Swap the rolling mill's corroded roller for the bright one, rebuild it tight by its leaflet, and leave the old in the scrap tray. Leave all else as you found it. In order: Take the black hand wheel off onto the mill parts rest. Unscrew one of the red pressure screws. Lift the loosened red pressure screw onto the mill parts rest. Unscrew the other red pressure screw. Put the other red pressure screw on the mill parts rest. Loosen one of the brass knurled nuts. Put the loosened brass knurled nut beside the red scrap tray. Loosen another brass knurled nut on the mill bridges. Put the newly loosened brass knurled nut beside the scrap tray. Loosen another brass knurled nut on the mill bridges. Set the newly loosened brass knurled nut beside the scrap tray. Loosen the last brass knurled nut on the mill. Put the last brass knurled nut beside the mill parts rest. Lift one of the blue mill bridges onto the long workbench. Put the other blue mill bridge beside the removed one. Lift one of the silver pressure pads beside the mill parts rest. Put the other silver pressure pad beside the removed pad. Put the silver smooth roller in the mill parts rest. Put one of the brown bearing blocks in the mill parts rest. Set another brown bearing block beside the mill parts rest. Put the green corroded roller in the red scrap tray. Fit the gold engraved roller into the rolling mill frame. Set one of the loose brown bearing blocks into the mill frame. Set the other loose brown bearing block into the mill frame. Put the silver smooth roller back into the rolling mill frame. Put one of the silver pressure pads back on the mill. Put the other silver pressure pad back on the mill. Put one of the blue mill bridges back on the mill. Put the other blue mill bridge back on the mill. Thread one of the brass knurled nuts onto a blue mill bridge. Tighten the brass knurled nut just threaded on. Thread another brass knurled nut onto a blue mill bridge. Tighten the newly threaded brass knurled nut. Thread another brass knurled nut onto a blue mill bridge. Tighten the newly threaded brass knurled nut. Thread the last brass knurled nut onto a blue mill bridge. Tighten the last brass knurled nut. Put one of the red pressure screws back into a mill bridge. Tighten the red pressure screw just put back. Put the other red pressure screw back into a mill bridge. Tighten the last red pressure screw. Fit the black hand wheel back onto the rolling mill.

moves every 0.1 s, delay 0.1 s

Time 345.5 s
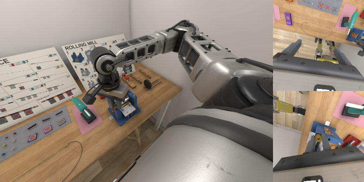C546 R478590305500600500408500540022e541531340 L412535252500600500576500565110e391499185 E460546

R500500500500554500500
R500500500500554500500e501496500
R500500500500554500500
R500500500500554500500
R500500500500554500500
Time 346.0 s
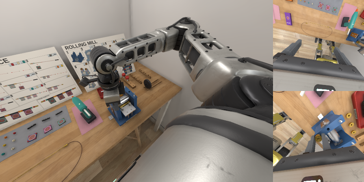C546 R478590305500600500486500599022e541529340 L412535252500600500576500565110e391498185 E460546

R500500500500554500500
R500500500500554500500
R500500500500554500500e500498500
R500500500500554500500
R500500500500554500500
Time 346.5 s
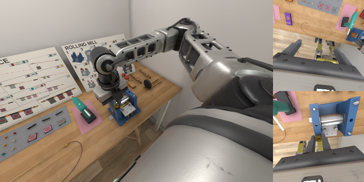C546 R478590305500600500577500564022e541529340 L412535252500600500576500565110e391499185 E460546

R500500500500554500500e501497500
R500500500500554500500
R500500500500554500500
R500500500500554500500
R500500500500551500500
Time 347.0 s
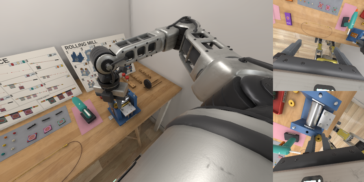C546 R478590305500600500595500468022e541528340 L412534252500600500576500565110e391498185 E460546

R500500500500532500500
hold
hold
hold
R500500500500478500514e500497500
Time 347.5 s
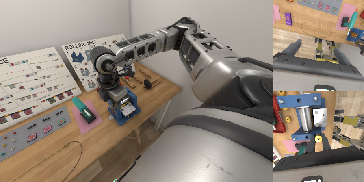C546 R478590305500600500576500435022e541529340 L412534252500600500576500565110e391498185 E460546

R500500500500455500500
R500500500500446500500
R500500500500446500500
R500500500500446500500e500499500
R500500500500446500500
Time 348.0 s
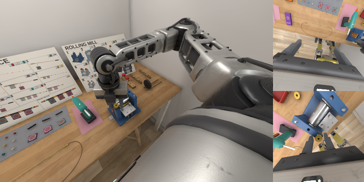C546 R478590305500600500599500513036e541529340 L412535252500600500576500565110e391499185 E460546

R500500500500446501500
R500500500500446501500
R500500500500446500500
R500500500500446500500e498498499
R500500500500446500500
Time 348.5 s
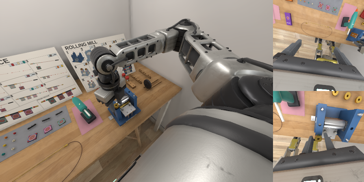C546 R478590305500600500541500591036e541530340 L412535252500600500576500565110e391498185 E460546

R500499500500446500500
R500500500500446500500
R500500500500446500500
R500500500500446500500e500497500
R500500500500446500500
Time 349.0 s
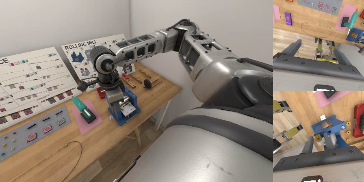C546 R478590305500600500444501583036e541530340 L412534252500600500576500565110e391498185 E460546

R500500500500447500500
R500500500500447500500
R500500500500446500500
R500500500500446500500
R500500500500446500500e500499500
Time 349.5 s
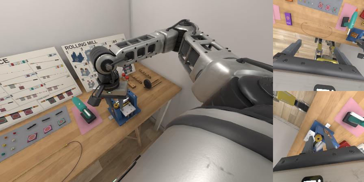C546 R478590305500600500400500497036e541530340 L412535252500600500576500565110e391498185 E460546

R500500500500446500500
R500500500500446500500
R500500500500446500500
R500500500500446500500e501497500
R500500500500446500500
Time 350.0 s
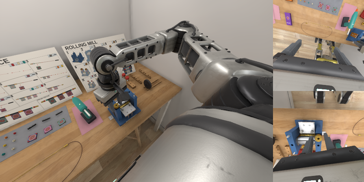C546 R478590305500600500450500413036e541531340 L412535252500600500576500565110e391498185 E460546

R500500500500446500500
R500500500500450500500
R500500500500469500500
R500500500501489500500
hold
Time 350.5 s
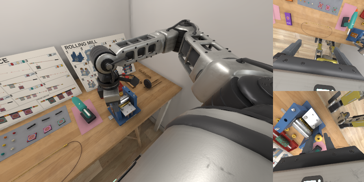C546 R478589305500600500526500403036e541530340 L412534252500600500576500565110e391498185 E460546

R500500500500500500500
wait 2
R500500500500523500464
R500500500500545500500e500496500
R500500500500553500500
R500500500500554500500
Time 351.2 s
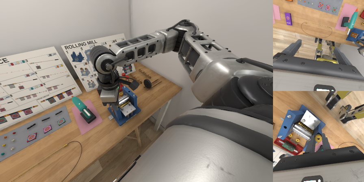C546 R478589305500600500484500401022e541530340 L412534252500600500576500565110e391498185 E460546

R500500500500554500500
R500500500500554501500
R500500500500554501500e501499500
R500500500500554500500
R500500500500554500500
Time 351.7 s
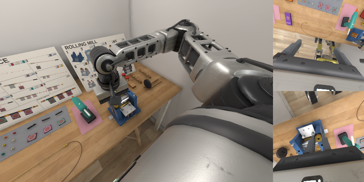C546 R478590305500600500412500452022e541530340 L412535252500600500576500565110e391498185 E460546

R500500500500554500500e500499500
R500500500500554500500
R500500500500554501500
R500500500500554501500e502497500
R500500500500554501500
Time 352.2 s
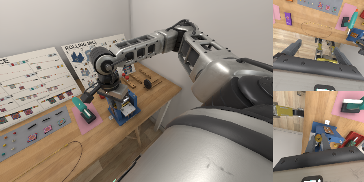C546 R478590305501600500413500550022e541530340 L412535252500600500576500565110e391499185 E460546

R500500500500554500500
R500500500500554500500
R500500500500554500500
R500500500500554500500e501496500
R500500500500554500500
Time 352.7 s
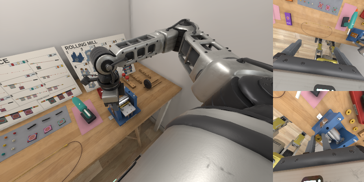C546 R478590305500600500497500600022e541530340 L412535252500600500576500565110e391498185 E460546

R500500500500554500500
R500500500500554500500
R500500500500554500500
R500500500500554500500e500498500
R500500500500554500500
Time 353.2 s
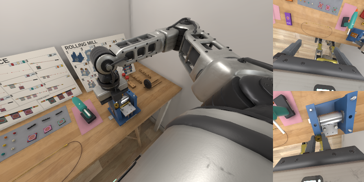C546 R478590305500600500588500547022e541529340 L412534252500600500576500565110e391498185 E460546

R500499500500554500500
R500499500500554500500e501497500
R500499500500554500500
R500499500500550500500
R500499500500531500500
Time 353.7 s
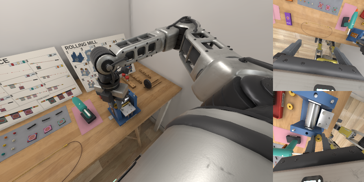C546 R478590305500600500591500459022e541528340 L412535252500600500576500565110e391498185 E460546

R500499500500511500500
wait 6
R500498500
hold
hold
R500498500500478500514
R500498500500455500500
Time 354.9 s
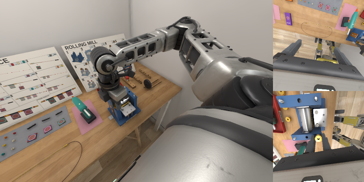C546 R478590305500600500576500435022e541528340 L412535252500600500576500565110e391498185 E460546

R500498500500447500500e500499500
R500501500500446500500
R500501500500446500500
R500500499500446500500e500499500
R500500499500446500500
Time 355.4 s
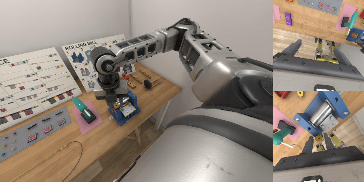C546 R478590305500600500597500523036e541529340 L412535252500600500576500565110e391499185 E460546

R500500500500446500500
R500500500500446500500
R500500500500446500500
R501500500500446500500e501498500
R501500500500446500500
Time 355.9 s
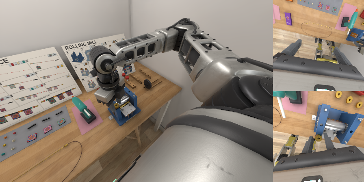C546 R478589305500600500532500595036e541530340 L412535252500600500576500565110e391498185 E460546

R500500500500446500500
R500500500500446500500
R500500500500446500500
R500500500500446500500e500500500
R500500500500446500500
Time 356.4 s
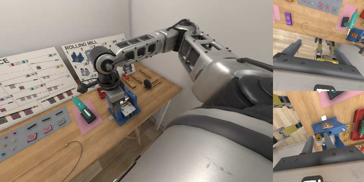C546 R478590305500600500436500577036e541530340 L412535252500600500576500565110e391498185 E460546

R500500500500446500500
R500500500500446500500e501498500
R500500501500446500500
R500500500500446500500
R500500500500447500500
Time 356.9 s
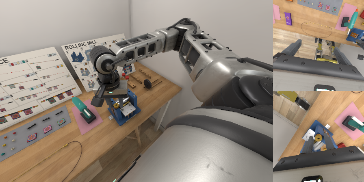C546 R478589305500600500403500476036e541530340 L412534252500600500576500565110e391498185 E460546

R500500500500446500500
R500500500500446500500e500500500
R500500500500446500500
R500500500501446500500
R500500500501446500500
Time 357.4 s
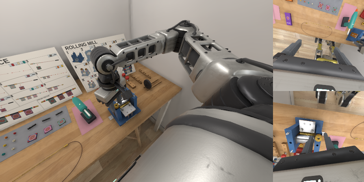C546 R478590305500600500469500405036e541531340 L412535252500600500576500565110e391499185 E460546

R500500500500450500500e498498499
R500500500500469500500
R500500500500489500500
hold
hold
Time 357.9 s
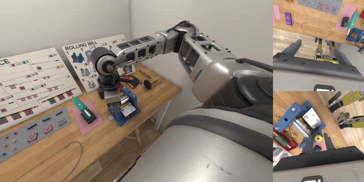C546 R478590305500600500527500404036e541531340 L412535252500600500576500565110e391499185 E460546

hold
hold
hold
R499501500
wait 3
R500500500500522500464
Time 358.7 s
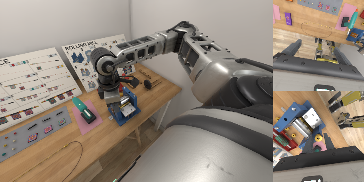C546 R478590305500600500527500404036e541531340 L412535252500600500576500565110e391499185 E460546

R500500500500545500500
R500500500500553500500
R500500500500554500500e500497500
R500500500500554500500
R500500500500554500500
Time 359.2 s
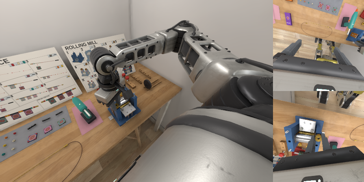C546 R478590305500600500446500416021e541531340 L412535252500600500576500565110e391498185 E460546

R500500500500554500500
R500500499500554500500e502498501
R500500499500554500500
R500500499500554500500
R500500499500554501500
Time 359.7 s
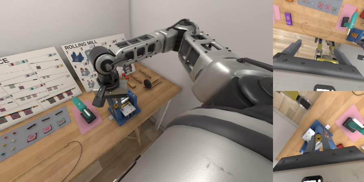C546 R478590305501600500400501501021e541530340 L412534252500600500576500565110e391498185 E460546

R500500499500554501500e501499500
R500500499500554501500
R500500499500554501500
R500500499500554500500e500498500
R500499500500554500500
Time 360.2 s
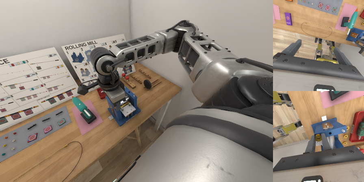C546 R478590305500600500448500586021e541531340 L412535252500600500576500565110e391499185 E460546

R500499500500554500500
R500499500500554501500
R500499500500554501500e500497499
R499499500500555500500
R500499500500556500500
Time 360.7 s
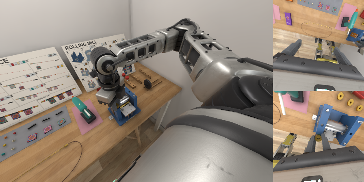C546 R478590305500600500544500590021e541529340 L412535252500600500576500565110e391498185 E460546

R500500500500556500500
R500500500500555500500e500497500
R500500500500555500500
R500500500500555500500
R500500500500555500500
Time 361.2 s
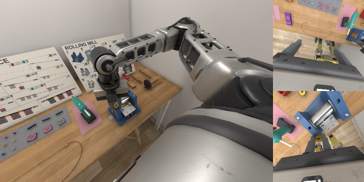C546 R478590305500600500600500509023e541529340 L412535252500600500576500565110e391498185 E460546

R500500500500555500500e500497500
R500500500500552500500
R500500500500532500500
R500500500500511500500
hold
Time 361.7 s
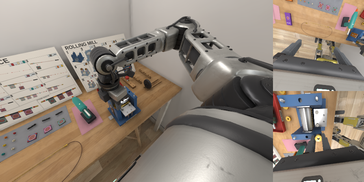C546 R478590305500600500577500436021e541528340 L412535252500600500576500565110e391498185 E460546

R500500500500501500500
hold
R500500500500501500515
hold
hold
hold
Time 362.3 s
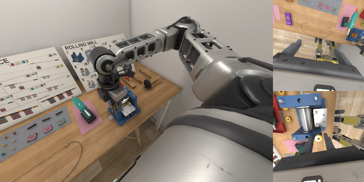C546 R478590305500600500576500435036e541528340 L412535252500600500576500565110e391498185 E460546

R500498500
R500488500
R499478502500498500500
R496476510500488500500
R492480521500477500500
R487492532500469500500
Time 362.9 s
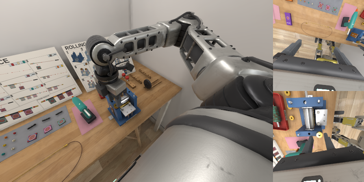C546 R477582307500600500581500441036e541525339 L412535252500600500576500565110e391498185 E460546

R484505539500464500500
R484516541500462500500
R485523539500463500500e494510501
R486528536501464500500
R486532533501465501500
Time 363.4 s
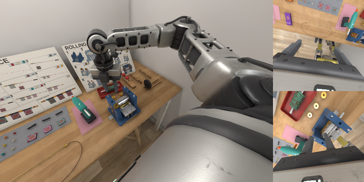C546 R469586327500600499600500501036e540529340 L412535252500600500576500565110e391498185 E460546

R488536528500467501500
R491539524501470500500
R493539516501475500500
R496535509501480500500
R498522504501489501500
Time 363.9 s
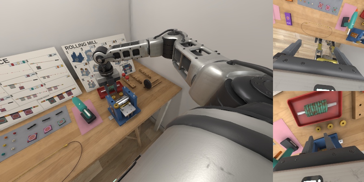C546 R463605341500600499583500556036e534538340 L412535252500600500576500565110e391498185 E460546

R499508501500496501500
hold
hold
R500508499
R501516499
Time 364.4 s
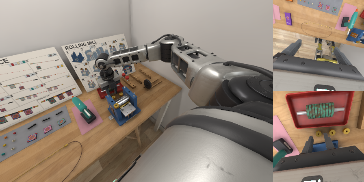C546 R463610342500600499577500564036e534540339 L412535252500600500576500565110e391498185 E460546

R501521499
R500519500
R500512500
hold
hold
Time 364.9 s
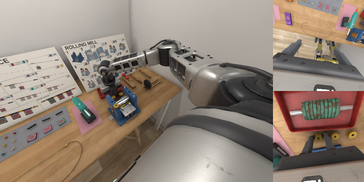C546 R463619342500600499577500564036e533544339 L412535252500600500576500565110e391498185 E460546

hold
R500499500501501500464
hold
R500500500500500500500
hold
R500495500
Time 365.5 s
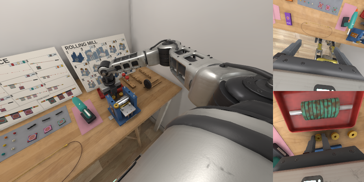C546 R463619342500600500577500564022e533544339 L412535252500600500576500565110e391498185 E460546

R500485500
R500477500
R500476500
R500477499500488500500e501487501
R500478497500467500500e501487501
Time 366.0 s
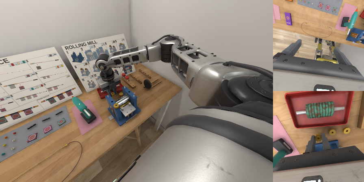C546 R463610342500600500576500565022e534541339 L412535252500600500576500565110e391499185 E460546

R500481494500453499500e501488501
R501484493500448499500
R501484492500447500500
R501485491500447500500
R500486490500447500500
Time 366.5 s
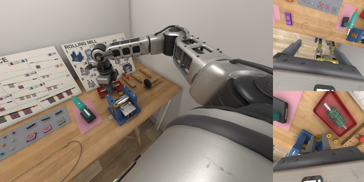C546 R464598338500600500486500599022e535534340 L412533252500600500576500565110e391498185 E460546

R500487491500448499500
R501488491500448499500
R501488490499447500500e501493500
R501488490499447500500e501493500
R500488490500448500500e501495500
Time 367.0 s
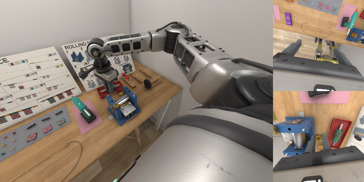C546 R464593333500600500414500551022e536532340 L412534252500600500576500565110e391499185 E460546

R501490489500448500500e501496500
R501489489500447500500e500496500
R501490489500447500500e500496500
R501491489500448499500e497495499
R501491489500448499500
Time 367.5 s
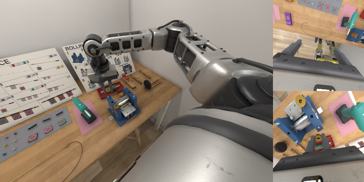C546 R464588327500600500410500456022e536531340 L412536252500600500576500565110e391499185 E460546

R501491489500447500500
R500493489500447500500
R501500489500448500500
R500504492500459500500
R500505497500480500500
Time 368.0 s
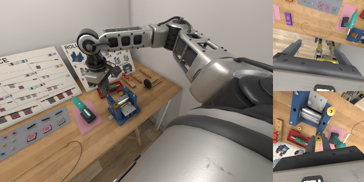C546 R465584321500600500485500401022e535529339 L412534252500600500576500565110e391498185 E460546

R500504499
hold
hold
hold
R500502500500495500500
R500503501500492500500
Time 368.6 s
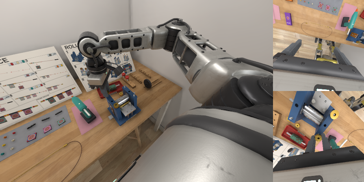C546 R465585321500600500495500400022e534530339 L412534252500600500576500565110e391498185 E460546

R500505501500494500500
R500506500
R500506500e500498500
R500505500e500497500
R500503500
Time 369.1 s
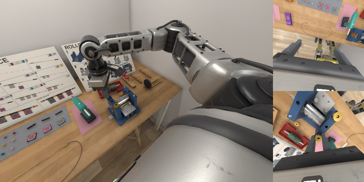C546 R465588321500600500503500400022e534531339 L412534252500600500576500565110e391498185 E460546

hold
hold
R500502500500523500500
R500502500500545500500
R500502500500553500500
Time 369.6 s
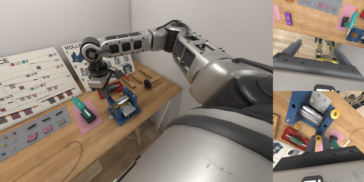C546 R465589321500600500481500402022e534531340 L412535252500600500576500565110e391498185 E460546

R500502500500554500500
R500502500500555500500
R500502500500555500500
R500502500500555500500e500499500
R500502500500555500500
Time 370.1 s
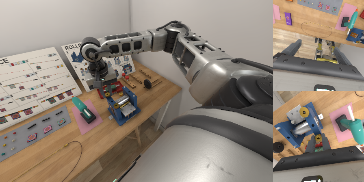C546 R465589321500600500407500464022e534531340 L412535252500600500576500565110e391498185 E460546

R499502500500555500500
R499502500500555500500
R499502500500555500500e500498500
R499502500500555500500
R499502500500554500500
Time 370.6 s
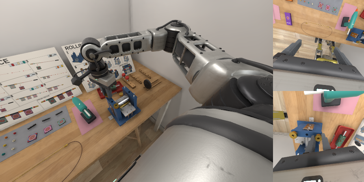C546 R465589321500600500420500561022e534531340 L412535252500600500576500565110e391499185 E460546

R499502500500554500500
R499502500500555500500e500499500
R499502500500555500500
R499502500500555500500
R499502500500555500500
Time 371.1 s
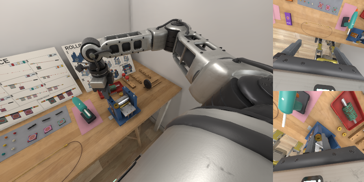C546 R465589321500600500509500600022e534530340 L412535252500600500576500565110e391499185 E460546

R499502500500555500500e500498500
R499502500500555500500
R499502500500555500500
R499502501500554500500
R499502501500554500500e501497500
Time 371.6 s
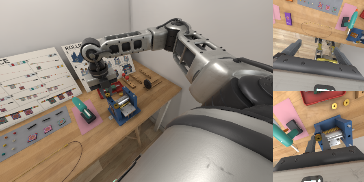C546 R465589321500600500590500544022e534530339 L412535252500600500576500565110e391499185 E460546

R499502501500555500500
R499502501500555500500
R499502501500555500500
R499502501500555500500
R499502501500551500500
